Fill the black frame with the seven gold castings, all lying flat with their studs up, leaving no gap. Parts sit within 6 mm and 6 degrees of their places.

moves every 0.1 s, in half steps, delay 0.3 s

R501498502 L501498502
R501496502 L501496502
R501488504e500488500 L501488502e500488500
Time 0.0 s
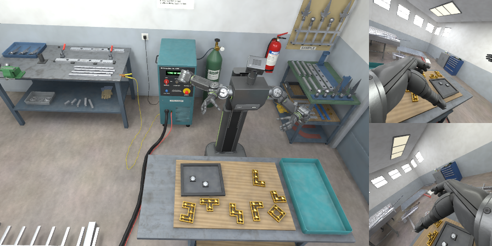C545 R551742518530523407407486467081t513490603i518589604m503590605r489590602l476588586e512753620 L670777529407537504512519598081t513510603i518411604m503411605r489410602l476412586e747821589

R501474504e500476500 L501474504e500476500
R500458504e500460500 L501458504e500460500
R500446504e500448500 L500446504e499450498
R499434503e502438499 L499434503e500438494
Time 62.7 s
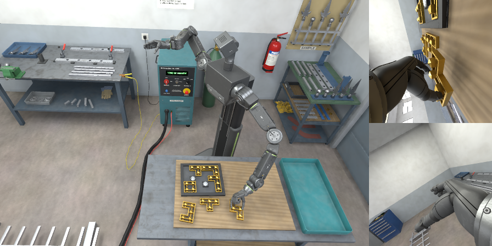C545 R450696615434523429425486565081t513490603i518589604m503590605r489590602l476588586e519707700 L591843416482562423597500477035t513494605i513429605m505463554r492466549l482467544e646761486

L431494612500574500500
L429496612500574500500
L429496612500576500500
L427498613501576502500
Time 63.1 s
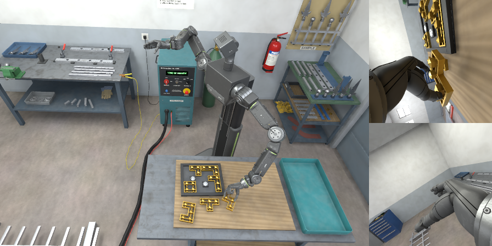C545 R450696615434523429425486565081t513490603i518589604m503590605r489590602l476588586e519707700 L580842431459561432585499448035t513494605i513429605m505463553r492466548l482466543e646755484

L427498611502576499500r500499499l500499499
L425500612502576499500
L424500610502574499500
L428504602500570500500
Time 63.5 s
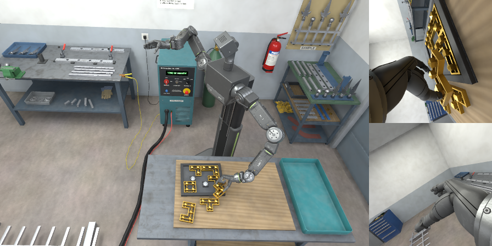C545 R450696615434523429425486565081t513490603i518589604m503590605r489590602l476588586e519707700 L568841450435561455557500418036t513494605i513429605m505462553r492465548l482465543e643756482

L436504591500562500500
L449510573499550498500
L462520553500538500500
L477530534500524500500
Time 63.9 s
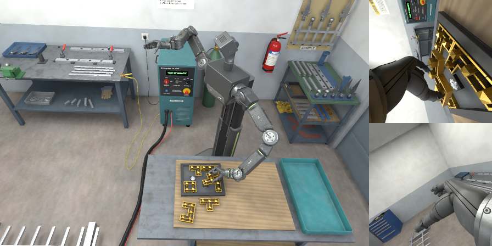C545 R450696615434524429425486565081t513490603i518589604m503590605r489590602l476588586e519707700 L554842469422561487517500401036t513494605i513429605m505462553r492465547l482465542e636762481

L490538519
L497532508
L501520504
L501508502
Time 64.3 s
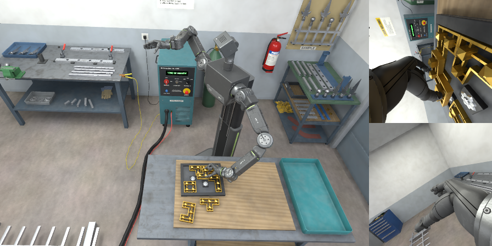C545 R450696615434523429425486565081t513490603i518589604m503590605r489590602l476588586e519707700 L550846475421561497503500400036t513494605i513429605m505462553r492465547l482465542e631769482

hold
hold
hold
L501500502502500499500
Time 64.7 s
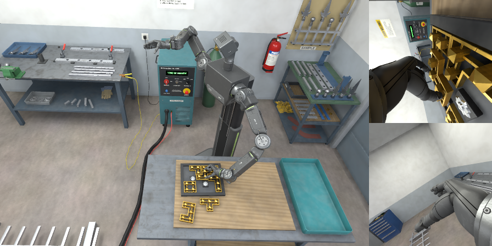C545 R450696615434523429425486565081t513490603i518589604m503590605r489590602l476588586e519707700 L550849475421561498503500400036t513494605i513429605m505462553r492465547l482465542e629771482

L501504502
L501510502
L503512501502500499500
L502516499
L501516502
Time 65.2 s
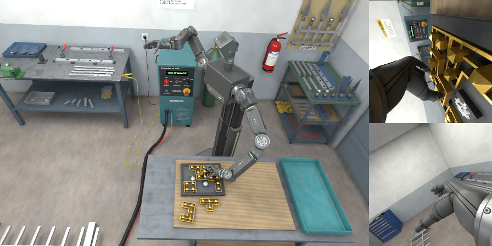C545 R450696615434523428425486565081t513490603i518589604m503590605r489590602l476588586e519707700 L550850475421562498503501400036t513494605i513429605m505462553r492465547l482465542e629772483

L501516502500502500500
L503512501
L503508501
hold
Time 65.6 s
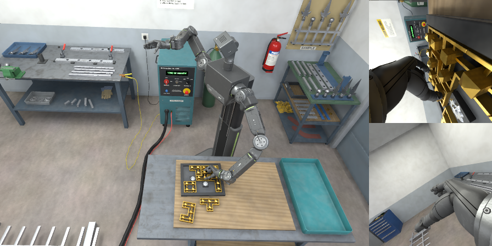C545 R450696615434523428425486565081t513490603i518589604m503590605r489590602l476588586e519707700 L550853475421562499502502400036t513494605i513429605m505462553r492465547l482465542e627774483

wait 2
Lt502476497r499499500
hold
L502500499
hold
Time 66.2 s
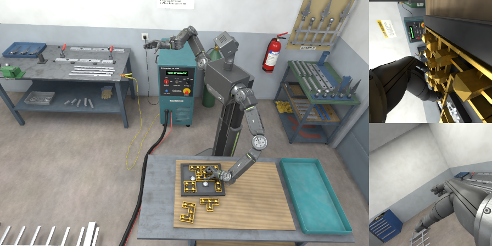C545 R450696615434523428425486565081t513490603i518589604m503590605r489590602l476588586e519707700 L550854475421562499502501400036t513494605i513429605m505462553r491464547l482465542e626775484

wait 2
L501500502500500496500t501488499i500512499
L501500502500500494500t500500501i500501500
Lt500501500i500499500
Lt501501500i501498500
Lt501501500i501498500
Lt500502500i500498500
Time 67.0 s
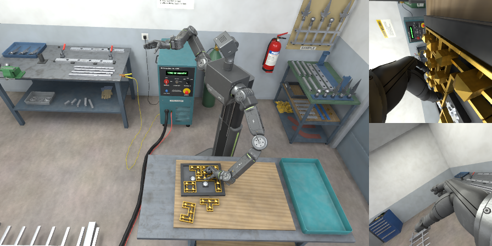C545 R450696615434523428425486565081t513490603i518589604m503590605r489590602l476588586e519707700 L550854475423564499502501400038t512496605i513428605m505462553r491464547l482465542e626775483

Lt500506500i500494500m500501503r500502502l500501503
Lt500505500m500501506r500501503
Li500496500m500501506r500501505l501502505
L503494501m500500505l500501502
L503486501m500500504l501502503
